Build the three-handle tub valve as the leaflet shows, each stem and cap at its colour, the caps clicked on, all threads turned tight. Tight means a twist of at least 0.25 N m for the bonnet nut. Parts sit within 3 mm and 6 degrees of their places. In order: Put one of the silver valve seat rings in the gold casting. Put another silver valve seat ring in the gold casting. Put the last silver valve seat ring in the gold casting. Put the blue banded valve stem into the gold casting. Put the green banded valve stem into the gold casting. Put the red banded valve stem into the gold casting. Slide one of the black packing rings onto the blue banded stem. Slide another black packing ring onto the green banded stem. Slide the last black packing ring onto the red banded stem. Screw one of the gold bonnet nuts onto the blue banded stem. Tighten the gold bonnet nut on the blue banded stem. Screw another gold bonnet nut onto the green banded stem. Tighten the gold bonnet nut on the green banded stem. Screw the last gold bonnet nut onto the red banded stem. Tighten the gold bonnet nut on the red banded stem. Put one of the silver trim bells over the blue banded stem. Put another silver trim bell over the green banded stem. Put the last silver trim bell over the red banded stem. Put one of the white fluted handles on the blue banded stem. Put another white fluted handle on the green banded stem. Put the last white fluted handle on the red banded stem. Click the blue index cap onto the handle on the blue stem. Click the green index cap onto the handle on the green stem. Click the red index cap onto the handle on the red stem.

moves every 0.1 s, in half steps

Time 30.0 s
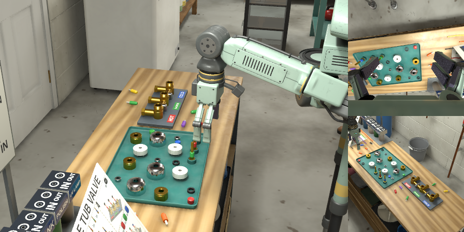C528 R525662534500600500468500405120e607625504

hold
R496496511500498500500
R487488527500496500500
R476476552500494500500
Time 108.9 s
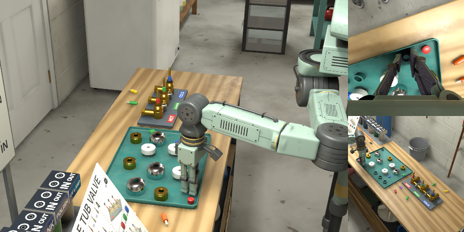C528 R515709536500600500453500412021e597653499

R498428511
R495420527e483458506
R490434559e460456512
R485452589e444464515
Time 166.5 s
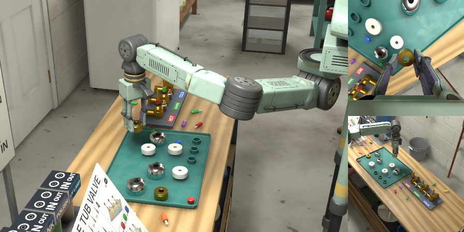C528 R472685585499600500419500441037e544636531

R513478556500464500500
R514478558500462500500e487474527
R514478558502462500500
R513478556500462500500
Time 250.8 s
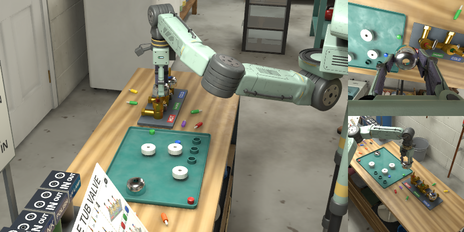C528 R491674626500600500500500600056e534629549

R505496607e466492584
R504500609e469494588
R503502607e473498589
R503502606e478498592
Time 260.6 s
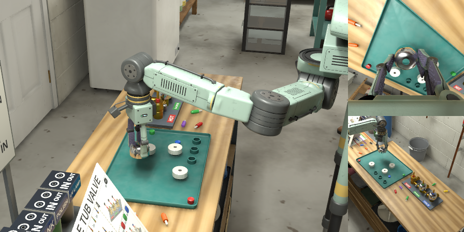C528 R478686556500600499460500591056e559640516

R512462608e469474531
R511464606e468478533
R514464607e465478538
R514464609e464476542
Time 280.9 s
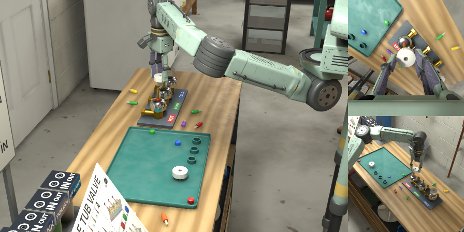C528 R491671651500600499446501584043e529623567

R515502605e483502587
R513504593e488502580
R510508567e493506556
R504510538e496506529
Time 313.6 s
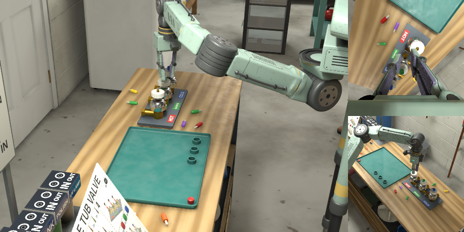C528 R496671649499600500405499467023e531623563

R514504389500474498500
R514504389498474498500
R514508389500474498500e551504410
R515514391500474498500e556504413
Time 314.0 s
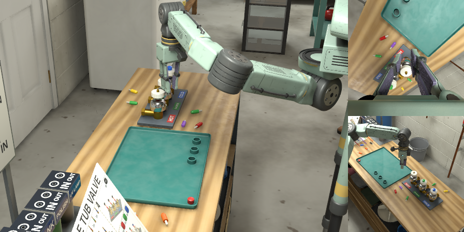C528 R499672623499600501414500448023e539625543

R514518387500474498500e561508416
R514520389500474498500e564512422
R515524391498474498500e565516428
R515526391498474498500e568518431
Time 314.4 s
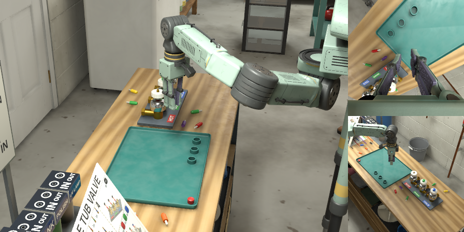C528 R502675602500600501424500435023e553627525

R515526391500474500500e571518437
R515526391500474500500e574518442
R515526391500474498500e577514448
R513526393498474498500e577502458
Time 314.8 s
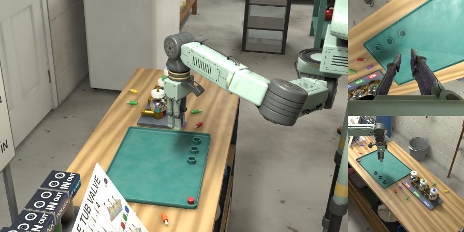C528 R506682576500600501440501420023e569631512

R513524393498474500500e576500464
R515524391498474500500e575510466
R515526393500474500500e568518472
R515528391500474500500e568520474
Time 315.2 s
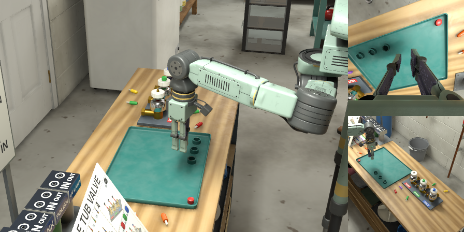C528 R508687554499600500456500410023e585633505

R515526391500474500500e561518479
R515526391498476498500e558518482
R513530403498482498500e546520487
R512534416498490500500e537518490
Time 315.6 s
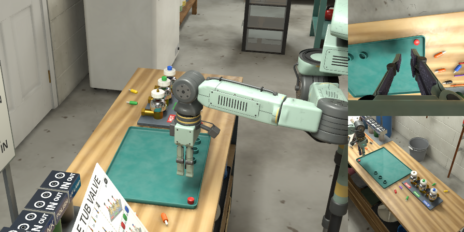C528 R511692534500600500471500404023e597637501

R506536448500496500500
R503534477500498500500
R501522494
R500508498498500500500
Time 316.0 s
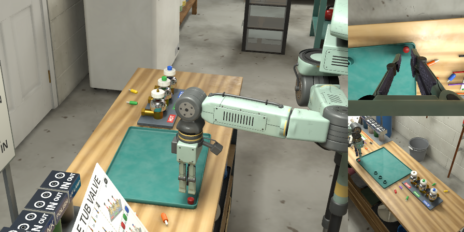C528 R513699524500600501474501403023e600641500

hold
hold
hold
R498518502
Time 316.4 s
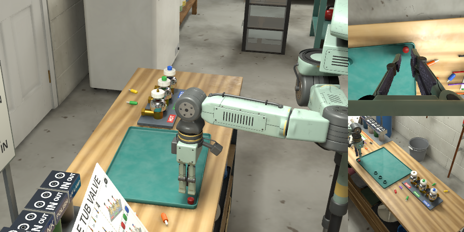C528 R512700524500600500474500403023e600641500

R498534502
R498540502
R500534500
R500526500e498504500
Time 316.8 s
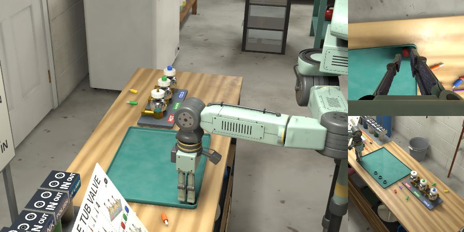C528 R512707525500600500474500403023e599645500

R500520500e498502500
R500510500
hold
hold
hold
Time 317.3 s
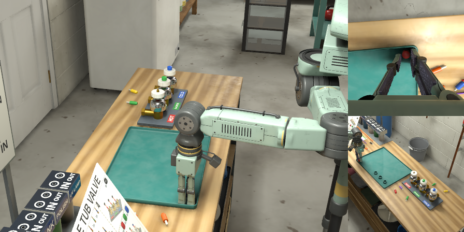C528 R512709524500600500474500403023e599645500

R500500500500500500477
hold
hold
hold
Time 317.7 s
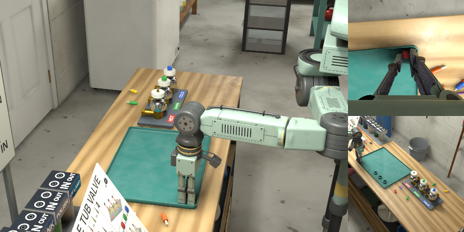C528 R512709524500600500474500403018e599646500

hold
hold
hold
hold
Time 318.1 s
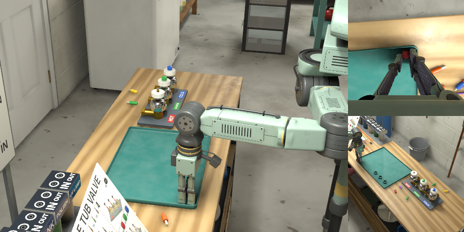C528 R512709524500600500474500403018e599646500

R500478500
R499454504
R495434524
R489432547e474458511
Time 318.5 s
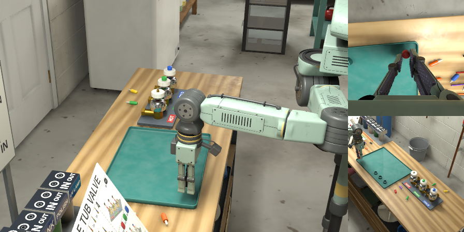C528 R512701526500600500474500403018e599642500

R483440575
R480454594
R478462604
R477462607e436468525
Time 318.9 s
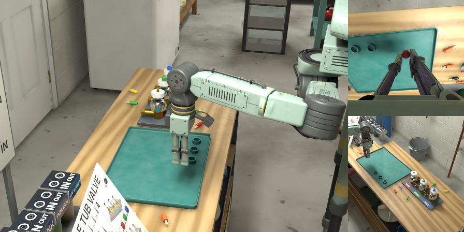C528 R508690545500600500474500403018e588635504

R476462605e435462532
R478462602
R477460607
R477462607
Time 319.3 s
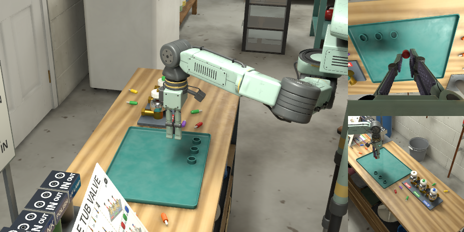C528 R502681569500600500474500403018e574628511

R477466607e429470551
R477470607e430468557
R475474609e424490558
R475480609e418514559
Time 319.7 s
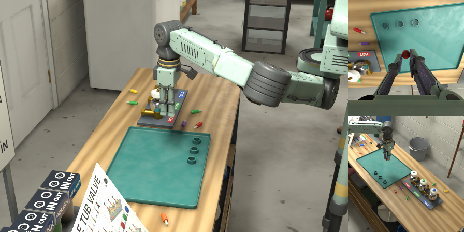C528 R498675592500600500474500403018e558623523

R475488609e424510566
R476494611e432494575
R478498611
R476500611
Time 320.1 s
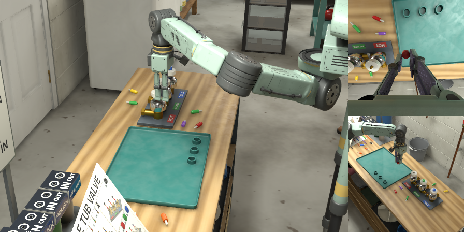C528 R492674615501600500474500403018e543624538

R476502611
R476502611e451496592
R476502603e461494590
R479504590
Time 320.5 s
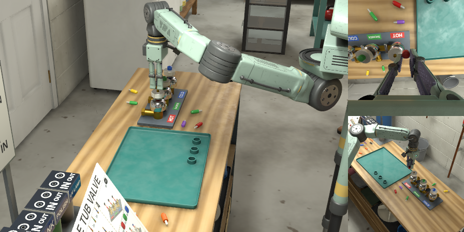C528 R487674638501600500474500403018e532623558

R486512564
R491518536
R495512513
hold
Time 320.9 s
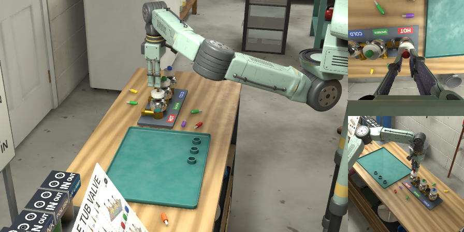C528 R486677645500600500474500403018e529625566

hold
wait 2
R500510498
R502518498
R500522498
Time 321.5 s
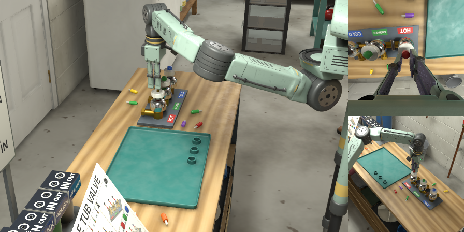C528 R486679645500600500474500403018e529626565

R500520500
R500520500
R500518500
hold
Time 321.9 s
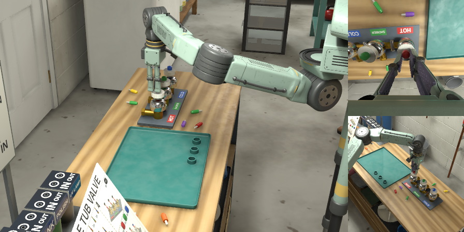C528 R486681645500600500474500403018e528628565

hold
R502506500e502494500
R502498500
R502496500
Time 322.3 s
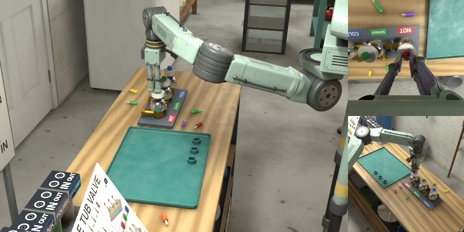C528 R486681645500600500474500403018e528627565

hold
hold
R500500500
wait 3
R500500500500500500510
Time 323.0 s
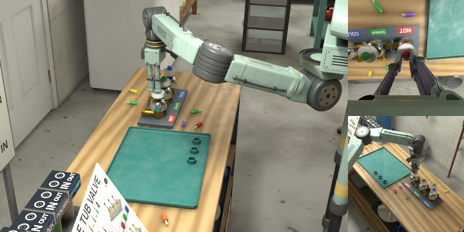C528 R486681645500600500474500403018e528627565

hold
hold
hold
hold
hold
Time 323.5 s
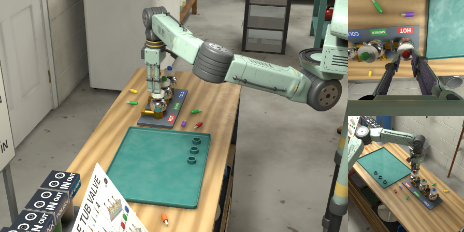C528 R486681645500600500474500403028e528627565

R502476500
R504450499500500500540
R513428502500500500540
R526424505500500500540e516460507
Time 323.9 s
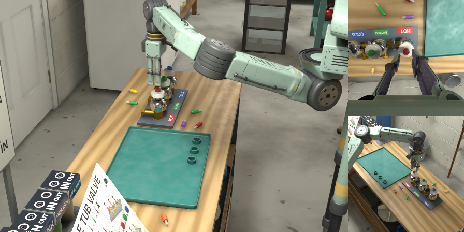C528 R486674645500600500474500403029e529623566

R549428510500500500540e520456500
R570440512500500500540e513476493
R582448514500500500540e505492493
R582452514500500498540
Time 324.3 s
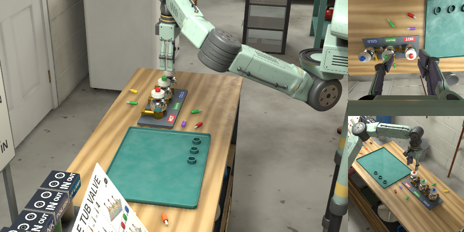C528 R500659647499600500474500403065e532618565

R580452514500500498540
R577454515500500498540
R561466510498500498537
R540478506
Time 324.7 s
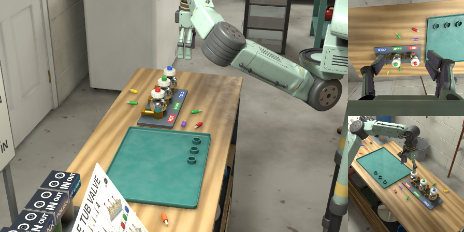C528 R514650650499600500474500403096e535613565

R521490504e497504505
R507496503
hold
hold
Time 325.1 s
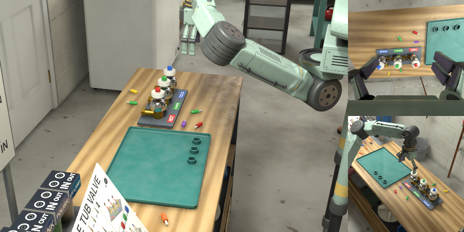C528 R518648650500600499474499403120e534613566

hold
hold
hold
hold
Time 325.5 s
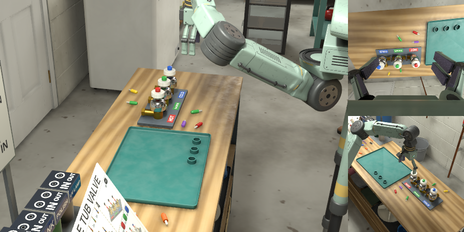C528 R518648650500600499474499403120e534613566

hold
hold
hold
hold
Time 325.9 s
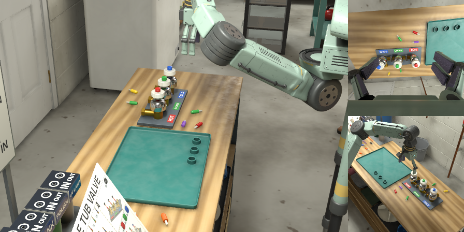C528 R518648650500600499474499403120e534613566

done
